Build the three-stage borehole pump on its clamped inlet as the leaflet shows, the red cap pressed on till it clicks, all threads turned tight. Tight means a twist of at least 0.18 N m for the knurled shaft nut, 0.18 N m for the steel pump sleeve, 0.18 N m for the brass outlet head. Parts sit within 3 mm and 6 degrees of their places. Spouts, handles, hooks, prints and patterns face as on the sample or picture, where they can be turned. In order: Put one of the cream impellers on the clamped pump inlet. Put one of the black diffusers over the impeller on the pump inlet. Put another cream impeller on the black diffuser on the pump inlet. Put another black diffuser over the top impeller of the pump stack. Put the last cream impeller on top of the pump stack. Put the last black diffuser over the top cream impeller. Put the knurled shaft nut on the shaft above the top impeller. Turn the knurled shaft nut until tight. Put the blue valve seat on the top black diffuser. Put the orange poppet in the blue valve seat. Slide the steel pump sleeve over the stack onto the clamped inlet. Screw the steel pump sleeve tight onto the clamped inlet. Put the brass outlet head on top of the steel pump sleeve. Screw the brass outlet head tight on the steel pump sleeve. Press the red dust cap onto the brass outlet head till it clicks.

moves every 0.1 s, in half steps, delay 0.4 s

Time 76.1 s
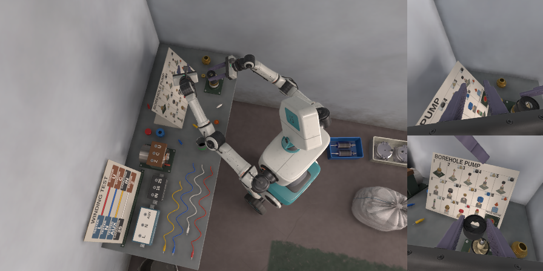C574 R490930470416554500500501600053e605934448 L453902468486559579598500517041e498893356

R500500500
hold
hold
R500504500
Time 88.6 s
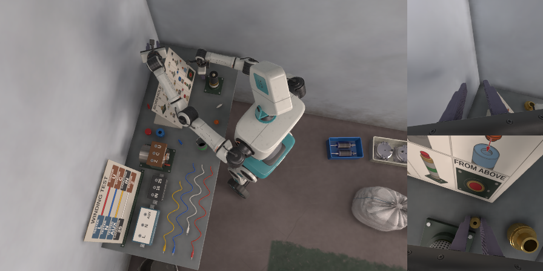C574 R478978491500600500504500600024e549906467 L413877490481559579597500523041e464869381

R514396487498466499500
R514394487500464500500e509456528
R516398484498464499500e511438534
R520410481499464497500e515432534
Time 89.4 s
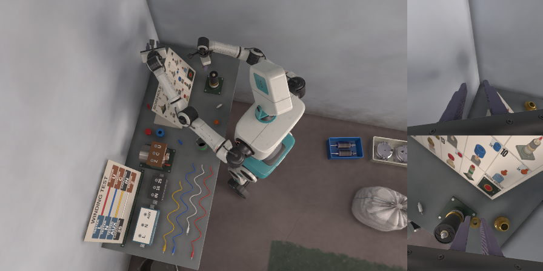C574 R482941488499600501467499594024e554894478 L413877490481559579597500523041e464869381

R537512464498476499500e536490521
R523508476498484499500e521492512
R511506488
R502502497
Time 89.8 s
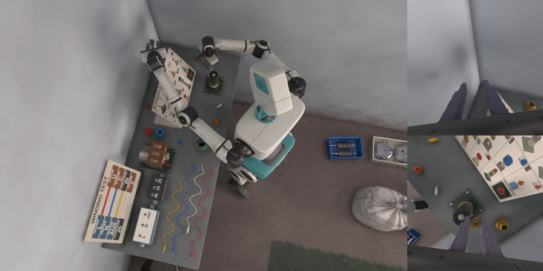C574 R490932480499600501442499582024e562887485 L413877490481559579597500523041e464869381

hold
hold
R499502502
R497506501e503492502
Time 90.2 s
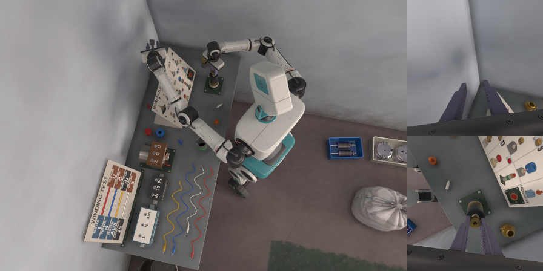C574 R496934475500600501432500573024e568885488 L413877490481559579597500523041e464869381

R498512499e505490503
R500516500e505494503
R499518502e503500502
R499516502
R500512500
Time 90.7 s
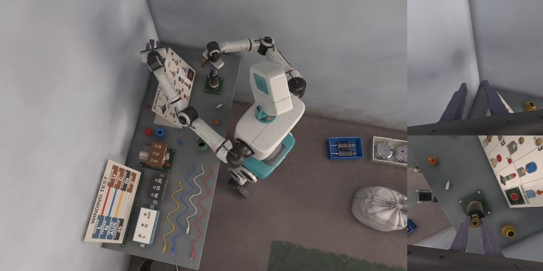C574 R496935475500600500432500573024e568884489 L413877490481559579597500523041e464869381

R503510499
hold
R500502500
hold
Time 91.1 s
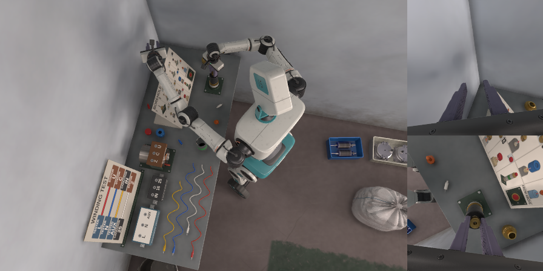C574 R496938475500600500432500573024e568884489 L413877490481559579597500523041e464869381

hold
R500502500500544500500
R500502500500590500500
R500502500500606500500
R500502500500608500500
R500502500500608500500
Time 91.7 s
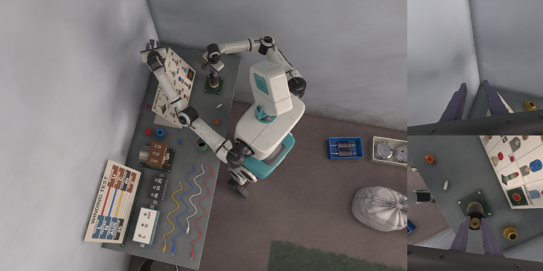C574 R496939475500600500432500573024e568885489 L413877490481559579597500523041e464869381

R500502500500606500500e500500500
R500502500500606500500e501488503
R500502500500608500500
R501502498500608500500
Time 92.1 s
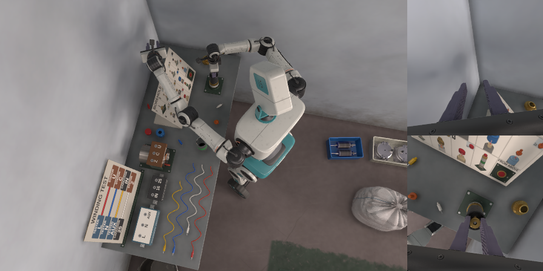C574 R496939475500600500499500600024e568886489 L413877490481559579597500523041e464869381

R501502498500606500500
R501500498500606500500
R501500498500606500500
R499500497500606500500e503492502
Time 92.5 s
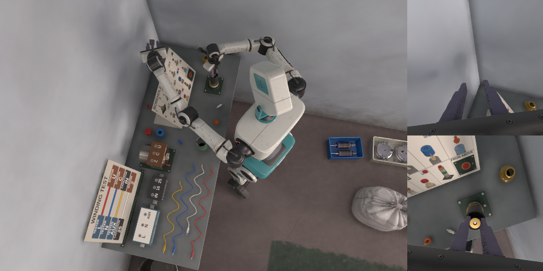C574 R496939475500600500573500569024e568885489 L413877490481559579597500523041e464869381

R498500499500608500500
R498500499500608500500
R498500499500602500513
R498500499500574500500
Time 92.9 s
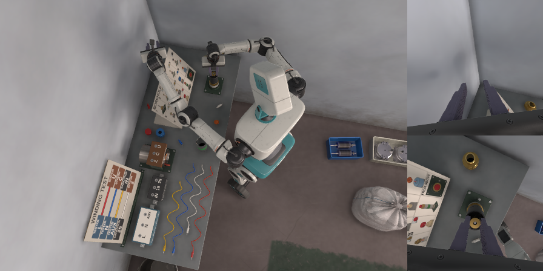C574 R496939475500600500600500494024e568887488 L413877490481559579597500523041e464869381

R498498499500544500500
R498498499500520500500
hold
hold
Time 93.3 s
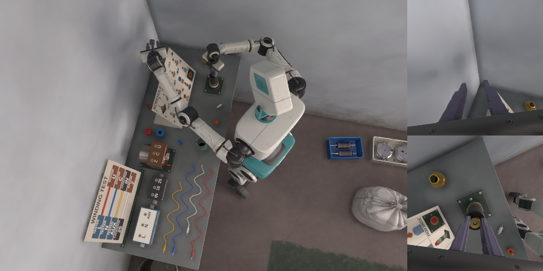C574 R496939475500600500565500424024e568887488 L413877490481559579597500523041e464869381

hold
hold
hold
R500500500500456500500
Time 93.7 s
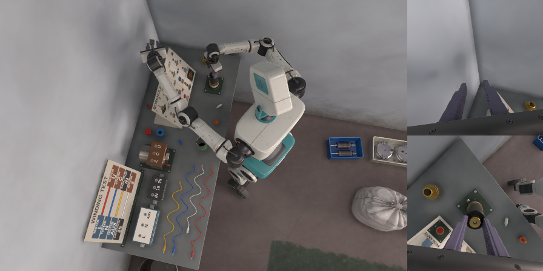C574 R496939475500600500548500413037e568887488 L413877490481559579597500523041e464869381

R500500500500410500500
R502500501500396500500
R502500501500396500500
R500500500499394502500
R498500499499394502500
R500500500500394500500
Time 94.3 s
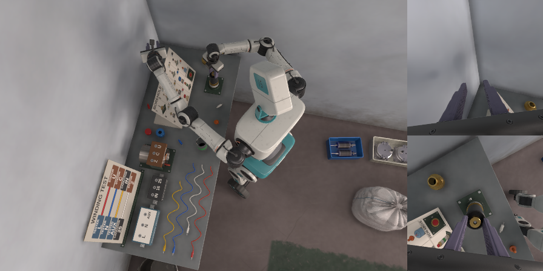C574 R496939475500600500575500433037e568886488 L413877490481559579597500523041e464869381

R500500500500394500500
R500500500500394500500
R500500500500394500500
R500500500500394500500
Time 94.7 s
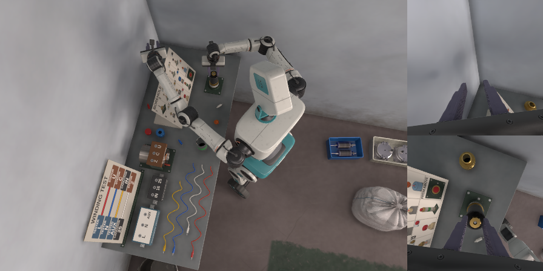C574 R496939475500600500600500507037e568885489 L413877490481559579597500523041e464869381

R500500500500394500500
R500500500499394502500
R500500500499394502500
R500500500500394500500
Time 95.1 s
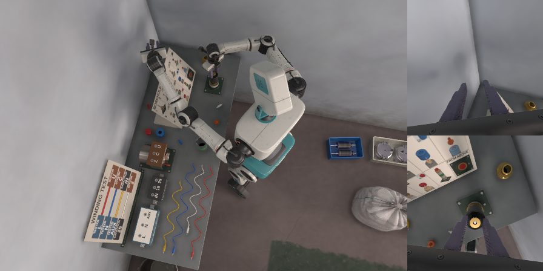C574 R496939475501600500563500577037e568883489 L413877490481559579597500523041e464869381

R500500500500394500500
R498500499500394500500
R500500500500394500500
R500500500500394500500
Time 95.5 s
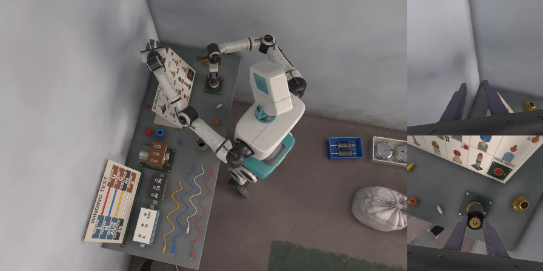C574 R496939475500600500488500599037e569882489 L413877490481559579597500523041e464869381

R500500500500394500500
R500500500500394500500
R500500500500396500500
R500500500500396500500
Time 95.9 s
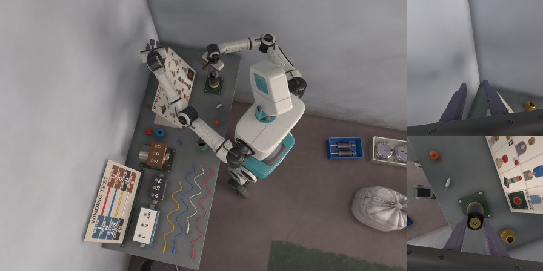C574 R496939475500600500419500559037e569881490 L413877490481559579597500523041e464869381

R500500500500394500500
R500500500500394500500
R500500500500394500500
R500500500500394500500
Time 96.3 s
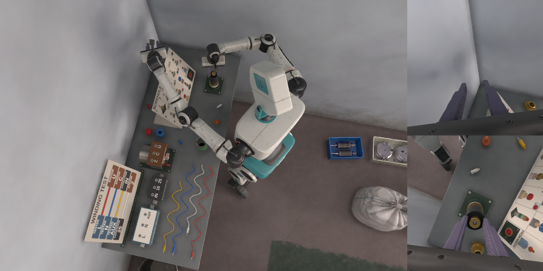C574 R496939475500600500401500483037e569880490 L413877490481559579597500523041e464869381

R502500501500400500463
R502500501500426500500
R500500500500456500500
R498500499500480500500
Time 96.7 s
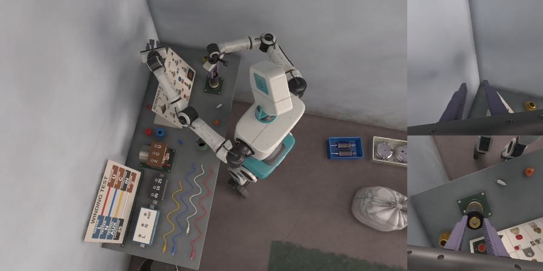C574 R496939475500600500444500417037e569879490 L413877490481559579597500523041e464869381

hold
R500500500
hold
hold
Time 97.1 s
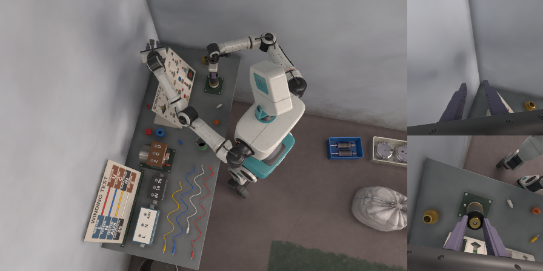C574 R496939475500600499498499400037e569879490 L413877490481559579597500523041e464869381

hold
R500500500500544500500
R500500500500590500500
R500500500500604500500
R500500500500604500500
R500500500500606500500
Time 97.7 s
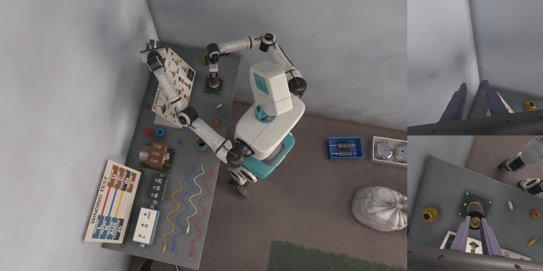C574 R496939475500600499500499400024e569879490 L413877490481559579597500523041e464869381

R500500500500606500500
R500500500500606500500
R500500500500606500500
R500500500500606500500
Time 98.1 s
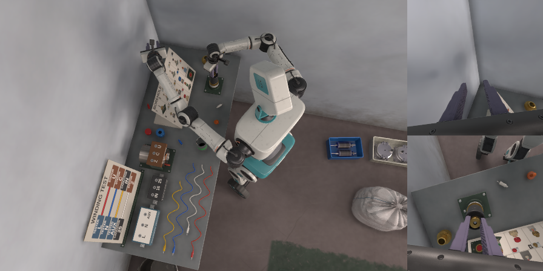C574 R496939475500600500433500425024e569879490 L413877490481559579597500523041e464869381

R500500500500606500500
R500500500500606500500
R500500500500606500500
R500500500500606500500
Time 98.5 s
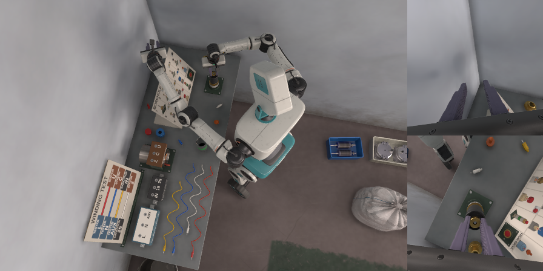C574 R496939475500600500400500497024e569880490 L413877490481559579597500523041e464869381

R500500500500606500500
R500500500500606500500
R500500500500606500500
R500500500500606500500
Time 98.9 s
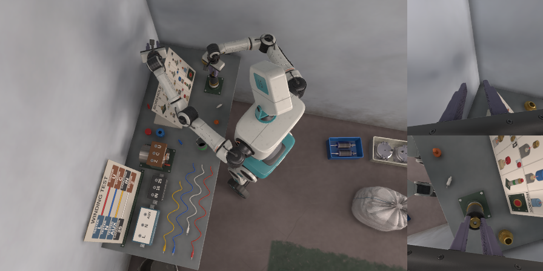C574 R496939475500600500429500570024e569881490 L413877490481559579597500523041e464869381

R500500500500600500500
R500500500500576500500
R500500500500550500500
R500500500500536500500
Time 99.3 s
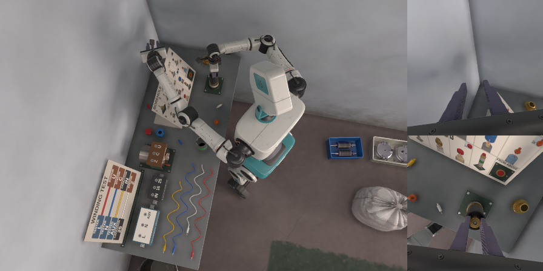C574 R496939475500600500502500600024e569882489 L413877490481559579597500523041e464869381

R500500500500534500500
R500500500500534500500
R500500500500540500500
R500500500500566500500
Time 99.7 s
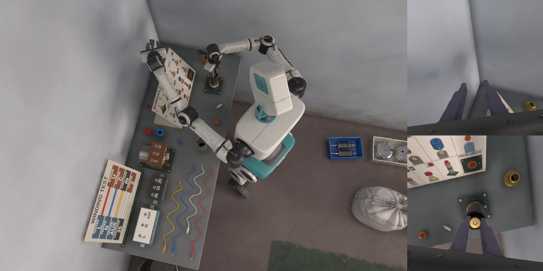C574 R496939475500600500557500582024e568883489 L413877490481559579597500523041e464869381

R500500500500590500500
R500500500500602500500
R500500500500606500500
R500500500500606500500e502498501
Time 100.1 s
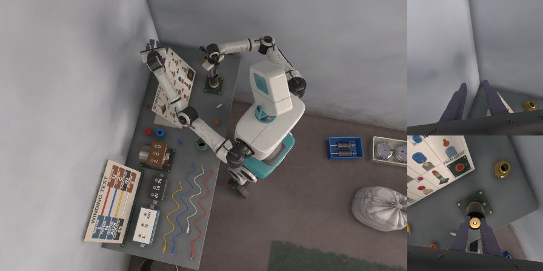C574 R496940475500600500578500563024e568884489 L413877490481559579597500523041e464869381

R500500500500606500500
R500500500500606500500
R500500500500600500513
R500500500500574500500
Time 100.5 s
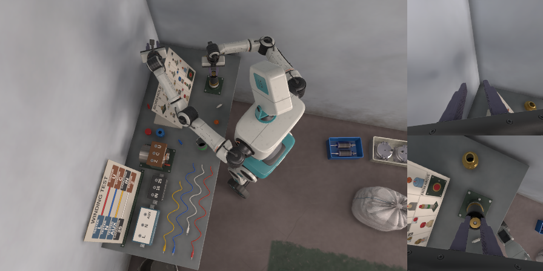C574 R496940475500600500600500494024e568885489 L413877490481559579597500523041e464869381

R500500500500544500500
R500500500500520500500
hold
hold
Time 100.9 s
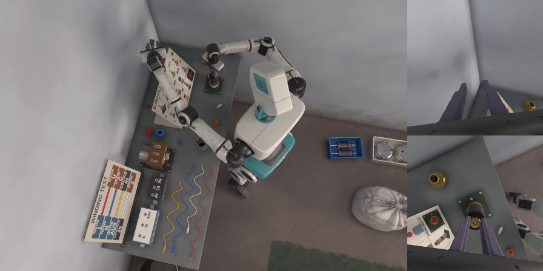C574 R496940475500600500566500425024e568886489 L413877490481559579597500523041e464869381

hold
hold
R500500500500456500500
R500500500500410500500
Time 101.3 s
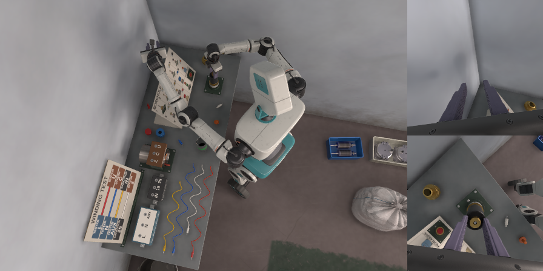C574 R496940475500600500549500413037e568886489 L413877490481559579597500523041e464869381

R500500500500396500500
R500500500500394500500
R500500500500394500500
R500500500500394500500
R500500500499394502500
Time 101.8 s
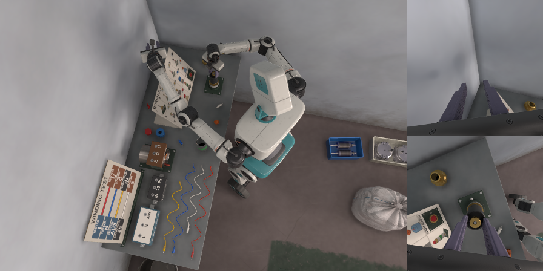C574 R496940475500600500581499442037e568886489 L413877490481559579597500523041e464869381

R500500500499394502500
R500500500500394500500
R500500500500394500500
R500500500500394500500
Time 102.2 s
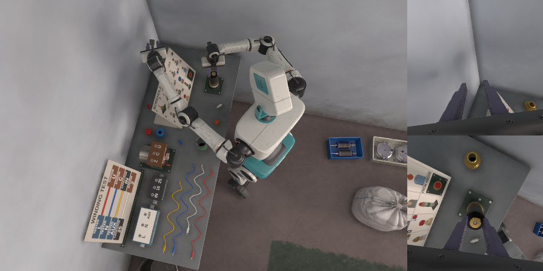C574 R496940475501600500598499518037e568884489 L413877490481559579597500523041e464869381

R500500500500394500500
R500500500500394500500
R500500500500394500500
R500500500500396500500
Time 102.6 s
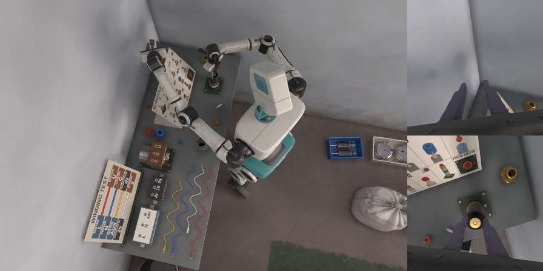C574 R496940475500600500555500584037e569883489 L413877490481559579597500523041e464869381

R500500500499396502500
R500500500500394500500
R500498500500394500500
R500498500500394500500
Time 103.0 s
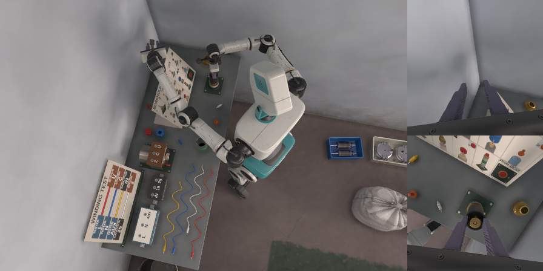C574 R496940475500600500477500597037e569881489 L413877490481559579597500523041e464869381

R499500502500394500500
R500500500500394500500
R500500500500394500500
R500500500500394500500
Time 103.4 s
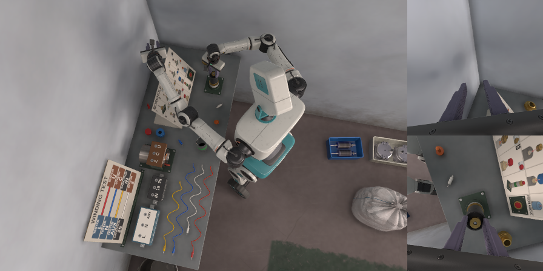C574 R496939475500600500414500551037e569880490 L413877490481559579597500523041e464869381

R500500500500394500500
R500500500500394500500
R500500500500394500500
R500500500500394500500
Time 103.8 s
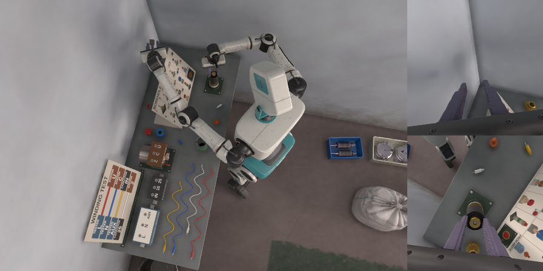C574 R496939475500600500404500472037e569880490 L413877490481559579597500523041e464869381

R500500500500400500463
R500500500502426501500
R500500500502456501500
R500500500500480500500
